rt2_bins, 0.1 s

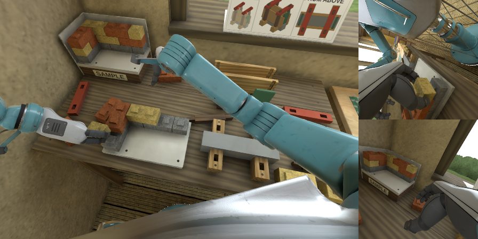R 582 -36 154, 21 34 -92, 95 -30 11, 64, tips 15 7 125, 21 86 125, 4 86 125. L 402 177 123, 39 -23 -89, 51 86 0, 46, tips 15 -16 124, 21 -77 125, 4 -77 125. Base. Camera 129 -16 547, 52 -12 -84, -23 -97 0

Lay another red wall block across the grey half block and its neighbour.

0 142 119 121 134 130 133 86 128 128 128 128 128 128 128 128 128 128 124 123 127 127 133 171 128 128 128 128 128 128 128 128 128 128 128 128
